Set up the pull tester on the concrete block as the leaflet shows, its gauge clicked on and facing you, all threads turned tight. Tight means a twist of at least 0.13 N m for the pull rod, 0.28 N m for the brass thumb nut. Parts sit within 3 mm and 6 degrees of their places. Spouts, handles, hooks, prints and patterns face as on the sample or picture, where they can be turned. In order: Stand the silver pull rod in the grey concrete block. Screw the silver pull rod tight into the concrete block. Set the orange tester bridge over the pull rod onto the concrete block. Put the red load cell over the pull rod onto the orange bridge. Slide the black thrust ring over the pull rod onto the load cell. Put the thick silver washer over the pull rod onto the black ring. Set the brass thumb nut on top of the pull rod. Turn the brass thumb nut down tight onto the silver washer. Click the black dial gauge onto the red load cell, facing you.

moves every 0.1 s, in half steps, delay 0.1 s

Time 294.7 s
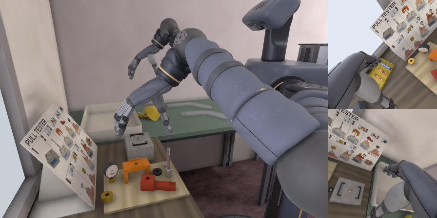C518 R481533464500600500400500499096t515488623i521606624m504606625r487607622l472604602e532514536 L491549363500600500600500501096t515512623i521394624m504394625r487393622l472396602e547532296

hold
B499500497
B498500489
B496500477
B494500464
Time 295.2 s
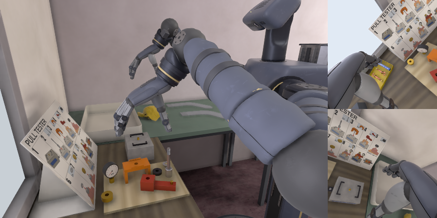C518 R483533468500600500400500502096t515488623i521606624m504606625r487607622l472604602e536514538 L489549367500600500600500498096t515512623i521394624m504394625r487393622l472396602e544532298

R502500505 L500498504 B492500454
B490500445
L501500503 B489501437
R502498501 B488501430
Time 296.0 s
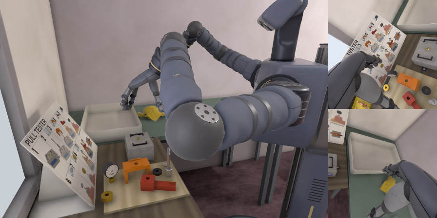C518 R519532510500600500408500540096t515488623i521606624m504606625r487607622l472604602e594514554 L486549414500600500592500461096t515512623i521394624m504394625r487393622l472396602e511532330

B486501422
B486501426
B488501432
R501500498 B489501438
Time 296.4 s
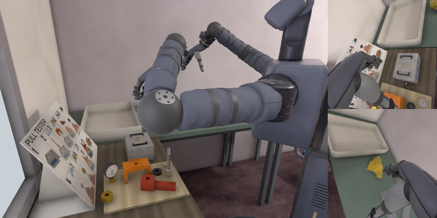C518 R546532527500600500419500559096t515488623i521606624m504606625r487607622l472604602e629514553 L493549440500600500581500441096t515512623i521394624m504394625r487393622l472396602e498532353

B490501446
B492501456
L499500497 B494500467
R496500499 L497500497 B496500478
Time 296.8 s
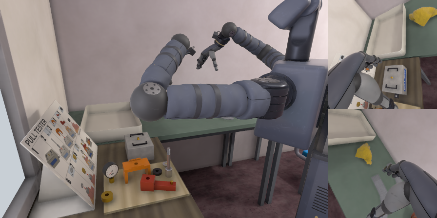C518 R564532534500600500428500569096t515488623i521606624m504606625r487607622l472604602e651514549 L500549455500600500572500431096t515512623i521394624m504394625r487393622l472396602e493532368

B498500489
R496500499 L499500497
hold
hold
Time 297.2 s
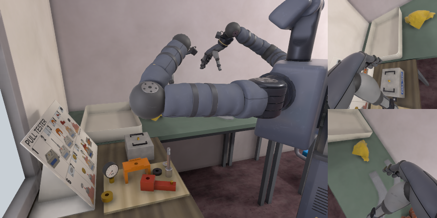C518 R566533534500600500429500571096t515488623i521606624m504606625r487607622l472604602e653514548 L501549457500600500571500429096t515512623i521394624m504394625r487393622l472396602e492532370

hold
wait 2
Li501500500r500513502l500503502
Li502500500m501500500r500546492l502524507
Lm502500500r502562468l506556494
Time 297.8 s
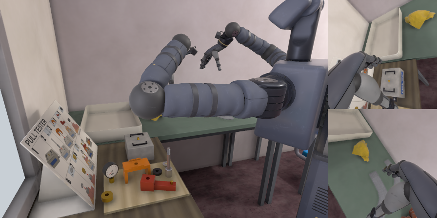C518 R566533534500600500429500571096t515488623i521606624m504606625r487607622l472604602e653514548 L501549457500600500571500429096t515512623i522394624m504394625r487400623l472397603e492532370

Li502500500r503552450l507562465
Lr502523453l505539452
Lr501505474l501511465
Ll500498486
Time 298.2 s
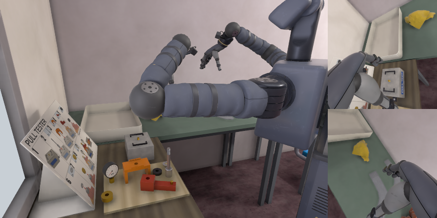C518 R566533534500600500429500571096t515488623i521606624m504606625r487607622l472604602e653514548 L501549457500600500571500429096t515512623i524395624m506394625r490460572l479462568e492532370

Lt500499501i500503501m500502500r500500497l500500495
L501512485500508500500t500490501i500513501m500510500l501500497
L503528463500518500500t500489501i500515501m500512500
L507546436500534500500t500485501i500512500m500512500
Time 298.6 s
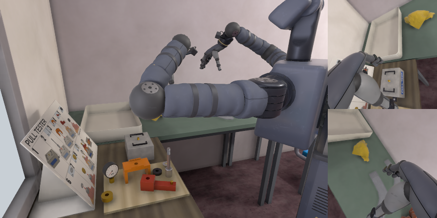C518 R566533535500600500429500571096t515488623i521606624m504606625r487607622l472604602e653514548 L501550455500600500568500427091t515507624i524403626m506399625r490460567l479461560e494534364

L508560417500552500500t500487500i500510499m500512500
L509570407500564500500t500487500i500511500m500512500
L510572405500570500500t500487500i500512500m500512500
L511570410501570498500t500488500i500512500m500512500
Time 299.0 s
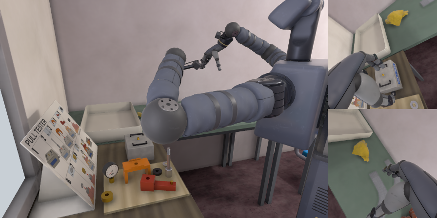C518 R566532534500600500429500571096t515488623i521606624m504606625r487607622l472604602e653514548 L503564438500600499535500406060t515491624i524417625m506415625r490460566l479461560e511535334

L509566414501566498500t500489500i500511500m500512500
L506562421500558500500t500491500i500505500m500511500e569480443
L505556431502548501500t500498500i500504500m500505500e550492463
L503548446500536500500t500498500m500503500
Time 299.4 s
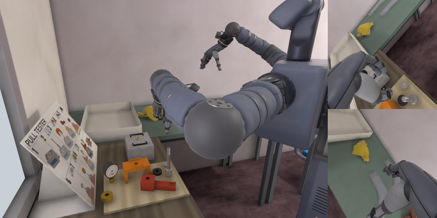C518 R567533534500600500429500571096t515488623i521606624m504606625r487607622l472604602e653514548 L505578420500600500490500400035t515478624i524429625m506429625r490460566l479461560e526531321

L504540461500524500500
L502528477500512500500t500490498i499505499m500506498r500499498l500500498
L501512492t500497500i500502500m500502500r500499499l500500499
L501502498t500490498i500505499m500505499r500499498l500500498
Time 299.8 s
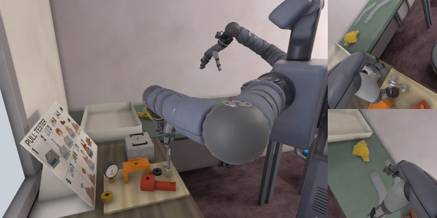C518 R566533534500600500429500571096t515488623i521606624m504606625r487607622l472604602e653514548 L506585413500600501475501403027t515474624i523432625m506432624r490460565l479461559e530530318

Lt500503501i501498501m500497501r500500501l500500501
hold
L500506500t500499501i500503501m500504501
L500514500498502499500i500506500m500504500
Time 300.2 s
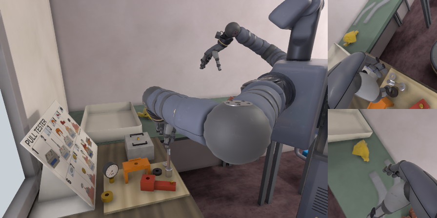C518 R566533534500600500429500571096t515488623i521606624m504606625r487607622l472604602e653514548 L506585413500600500476500403027t515474624i524432626m506432625r490460566l478461560e530530318

L500522500t500495500i500507500m500505500
L500528500t500495500i500507500m500505500
L500528500i500506500
L500522500t500496500i500507500m500505500
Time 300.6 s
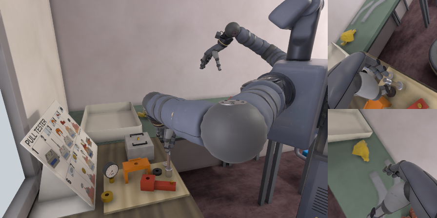C518 R566533534500600500429500571096t515488623i521606624m504606625r487607622l472604602e653514548 L506591413500600500475500403012t515467624i524441626m506439626r490460566l478461560e528530319

L500514500t500496500i500507500m500506500
Lt499496500i500507499
Lt499496500m500505500
Lt500498499i499503499m500501499
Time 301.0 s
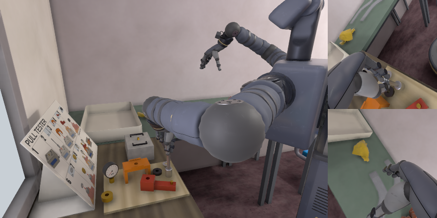C518 R566533534500600500429500571096t515488623i521606624m504606625r487607622l472604602e653514548 L506593413500600500475500403004t515465625i525448626m506444626r490460566l478461560e528530319

Lt501493498i498503499m500503498r500500499l501500499
Lt502489496i498505498m500504497r500500497l501500497
Lt501491497i499504498
Li499505498r500500497
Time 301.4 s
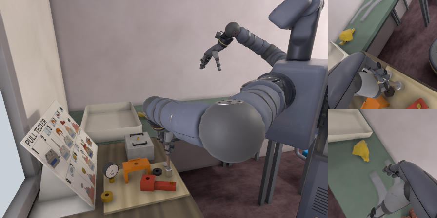C518 R566533534500600500429500571096t515488623i521606624m504606625r487607622l472604602e653514548 L506593413500600500475500403003t515464624i524448626m506444625r490460564l479461557e528530319

Lr500500497l501500498
Ll501500498
Lr500500497l500500498
Lr500500497l500500498
Lt501491497l500500498
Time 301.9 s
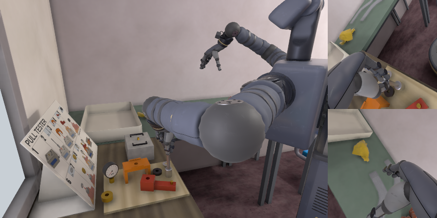C518 R566533534500600500429500571096t515488623i521606624m504606625r487607622l472604602e653514548 L506593413500600500475500403003t515464624i524448626m506444625r490460560l479461554e528530319

L499488502499496502500m500505498r500499497l500499498
L495468507499488502500l500499498
L485452522500470500500
L471446543500446500500t501490497i498506498m500506497r500499499l500499499
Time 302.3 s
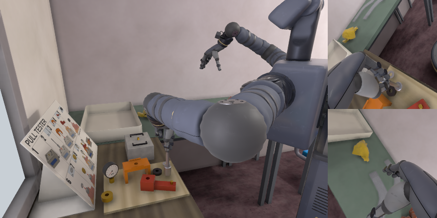C518 R566533534500600500429500571096t515488623i521606624m504606625r487607622l472604602e653514548 L504587415500600499485499401003t515463624i524448626m506444625r490459557l478460552e528529319

L460452555500430500500l500499499
L457462558500422500500r500499499
L459470557502420501500r499499499
L462472556502420501500
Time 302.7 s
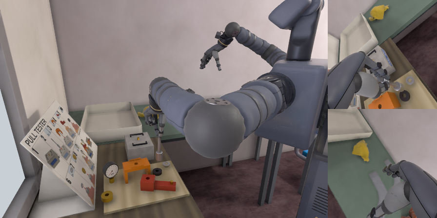C518 R566533534500600500429500571096t515488623i521606624m504606625r487607622l472604602e653514548 L495579426500600499538499408003t515464624i524448626m507444625r490458556l478459551e519532326

L462474554499420502500
L461474553499418502500
L461474553499418502500
L461474553499418502500e424526621
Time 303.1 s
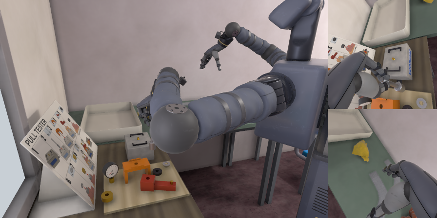C518 R566533534500600500429500571096t515488623i521606624m504606625r487607622l472604602e653514548 L487574438501600500583499445003t515464624i524448626m507444625r490458556l478459551e503539344

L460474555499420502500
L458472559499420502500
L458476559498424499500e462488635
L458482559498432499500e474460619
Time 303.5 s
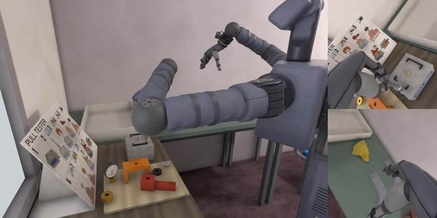C518 R566532534500600500429500571096t515488623i521606624m504606625r487607622l472604602e653514548 L478569450501600501600499499003t515464624i524448626m507444625r490458556l478459551e492541372

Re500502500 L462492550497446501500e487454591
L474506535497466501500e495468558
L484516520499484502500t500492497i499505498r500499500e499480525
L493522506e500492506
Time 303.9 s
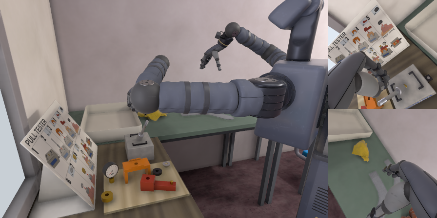C518 R567533535500600500429500571096t515488623i521606624m504606625r487607622l472604602e653514548 L472569458500600500596500527000t515459623i523450625m506449623r490458556l478459551e490533386

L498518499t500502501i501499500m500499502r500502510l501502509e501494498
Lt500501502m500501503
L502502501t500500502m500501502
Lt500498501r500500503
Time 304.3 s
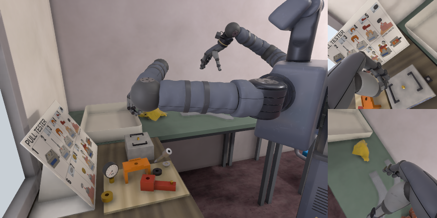C518 R566533534500600500429500571096t515488623i521606624m504606625r487607622l472604602e653514548 L471571459500600500596500527000t515460624i524449625m506449626r490460565l479461559e490532385

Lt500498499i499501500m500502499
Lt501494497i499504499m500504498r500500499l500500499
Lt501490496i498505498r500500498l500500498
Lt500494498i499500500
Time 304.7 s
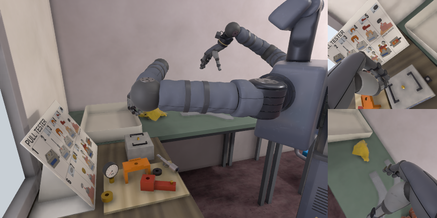C518 R566533534500600500429500571096t515488623i521606624m504606625r487607622l472604602e653514548 L471571459500600500596500527000t515459624i524450625m507450625r490460565l479461559e490532385

Lt499510503i501485504m498510488r500500498
Lt500527504i500466504m498514472r501500500
Lt498541502i494453500m499509458r500500501l501500501
Lt500542497m501498462r500500502
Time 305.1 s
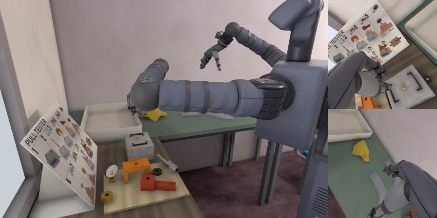C518 R566533534500600500429500571096t515488623i521606624m504606625r487607622l472604602e653514548 L471571459500600500596500527024t515481628i523421630m504463598r490460564l479461558e490533385

Lt500531495m502495479l500500501
Lt501517496i496486496
Li497491497m500498497
hold
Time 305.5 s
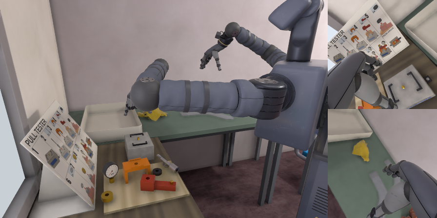C518 R566533534500600500429500571096t515488623i521606624m504606625r487607622l472604602e653514548 L471571459500600500596500527069t515511623i516397625m506458576r490460566l478461559e490533385

hold
hold
L512514490502524501500t500494501i500502501
L524528477502548501500t500485501i500511501
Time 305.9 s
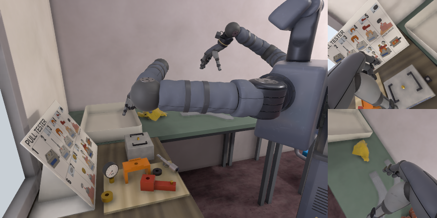C518 R566533535500600500429500571096t515488623i521606624m504606625r487607622l472604602e653514548 L472572458500600500598500520070t515511623i515395624m506456575r490460566l478461559e490533383

L529532468503562499500t500484501
L526530471504568500500t500487500i500513500
L524530475504572500500t500488500i500513500
L526530478505572498500t500486500i500514500
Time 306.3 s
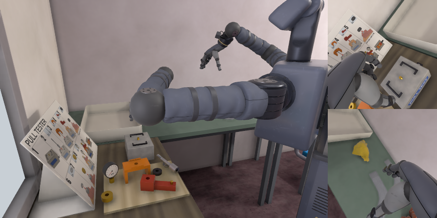C518 R566532534500600500429500571096t515488623i521606624m504606625r487607622l472604602e653514548 L478579452500600502596501472045t515493624i515411625m506456575r490460566l478461559e494537363

L523528479503570497500t500485500i500514500
L521526478503570497500t500488500i500513500
L520524480503570497500t500491500i500512500
L520524480503570497500t500492500i500511500
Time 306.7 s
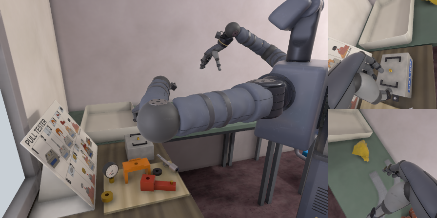C518 R566533534500600500429500571096t515488623i521606624m504606625r487607622l472604602e653514548 L483585448504600503569500428021t515478624i515427625m506456574r490460566l478461559e501538347

L519524479504570495500t500501500i500501500
L519524479504570495500t500496499i500506499m500500498r500500499l500500499
L518526481501570496500t500497500i500503500m501500500r500500501l501500500
L520526482501572496500t500496499r500500499
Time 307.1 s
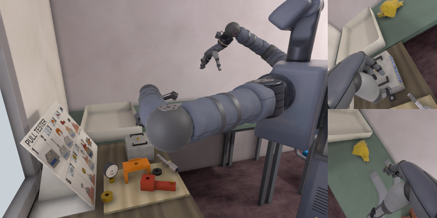C518 R566532534500600500429500571096t515488623i521606624m504606625r487607622l472604602e653514548 L488591443508600502525500403013t515474624i515434625m506456573r490460565l478461559e505539341

L522526483501572496500t500499500i500500501m500500501r500500501
L522526481500572496500t500498500i500502500e487502517
L523528479499572497500t500494499i500506498m499500498r500500499l500500499e481502527
L525528479499572497500t500501500i500502499m499500500r500500501l500500501
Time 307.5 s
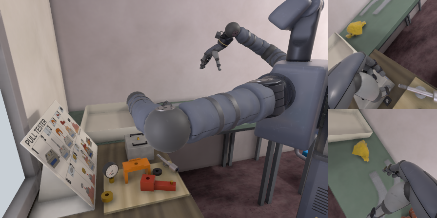C518 R566533534500600500429500571096t515488623i521606624m504606625r487607622l472604602e653514548 L492596439510599497473500404009t515470624i516436625m506457574r490460566l479461559e503539344

L527532478499572497500t500497499i500505499m500500499r500500499l500500499
L526536478497568497500t500501501i500498501m500500501r500500501l500500501
L522536481497554497500t500495499i500503499m500500499r500500499l500500499
L516532485499538497500t500502501i500497501m500500501r500500501l500500501
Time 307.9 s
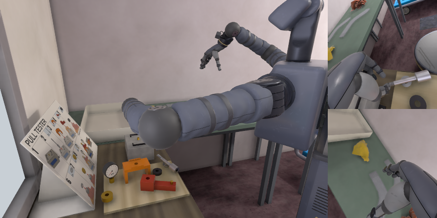C518 R566533534500600500429500571096t515488623i521606624m504606625r487607622l472604602e653514548 L497603434510599491432500427006t515469624i516438625m506457573r490460566l479461559e499542351

L510518491500520500500i499497501
L504506495
hold
hold
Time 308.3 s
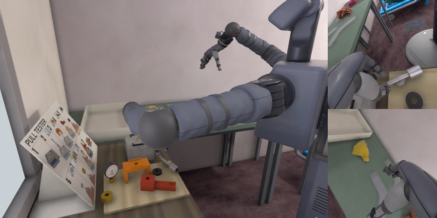C518 R566533534500600500429500571096t515488623i521606624m504606625r487607622l472604602e653514548 L499606433509599490425500433010t515471624i515435626m506457574r490460566l479461560e499543352

L501512503498502499500
L501524503498504499500
L502530501
L502530501
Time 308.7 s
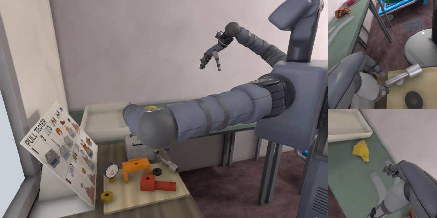C518 R566533534500600500429500571096t515488623i521606624m504606625r487607622l472604602e653514548 L499610433509599489424500435010t515471624i515435626m506457574r490460566l479461560e498544353

L500526500
L501520498
L500510500
hold
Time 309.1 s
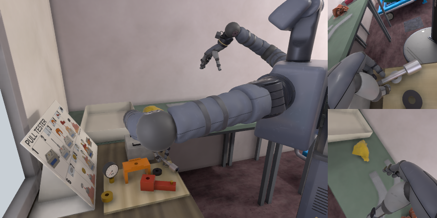C518 R566533534500600500429500571096t515488623i521606624m504606625r487607622l472604602e653514548 L499614433509599489424500435010t515471624i515435626m506457574r490460566l479461560e498546354

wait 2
Lt500495500i501506500
hold
Lt500495500i501506500
Lt500495500i501506500
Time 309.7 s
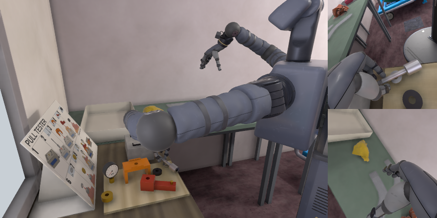C518 R566533534500600500429500571096t515488623i521606624m504606625r487607622l472604602e653514548 L499614433509599489424500435004t515467624i516440626m506457574r490460566l479461560e498546354

Lt500496500i500503500
Lt500499499i500503499
Lt500494498i501507497m500500499r500500498l500500499
Lt501490497i502511496m500500497r500500497l500500497
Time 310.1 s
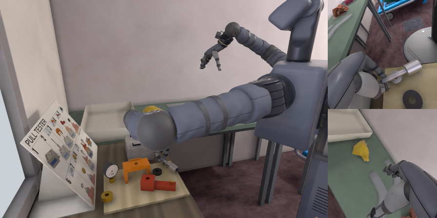C518 R566533534500600500429500571096t515488623i521606624m504606625r487607622l472604602e653514548 L499614433509599489424500435002t515466624i516442626m506457574r490460566l479461560e498546354

Lt501488496i502511496l501500497
Lt501488496i502511496m500500497r500500497
Lm500500497r500500497l501499497
Lm500500497
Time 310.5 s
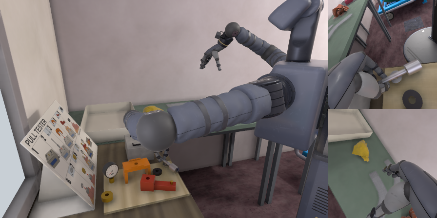C518 R566533534500600500429500571096t515488623i521606624m504606625r487607622l472604602e653514548 L499614433509599489424500435000t516465624i517443625m506456570r490460562l479461556e498546354

Lm500500497r500500497
L501498498m500500497r500500497l500500498
L503494499502500501500
L501488496503498503500m500500497r500499497l500500498
L501482492503494503500
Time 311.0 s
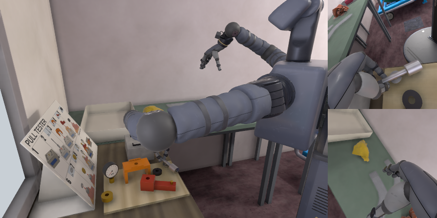C518 R566533534500600500429500571096t515488623i521606624m504606625r487607622l472604602e653514548 L499614433509599490424500435000t516465624i517443625m506456567r490460559l479460553e499545353

L499476485505488504500m500500497l500499498
L499472480505480504500
L498468476506474507500m500499498r499499499
L498468471506470507500
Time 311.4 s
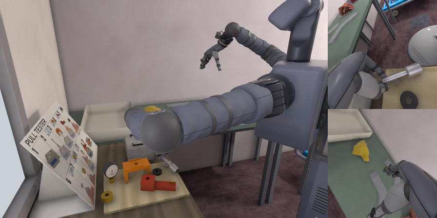C518 R566533534500600500429500571096t515488623i521606624m504606625r487607622l472604602e653514548 L499609430506600494432500426000t515465624i517443625m506456564r490459557l478459551e503542344

L498470467506468507500
L498472467505468508500r500498499l500499500
L495474468503468508500
L492476469503470508500
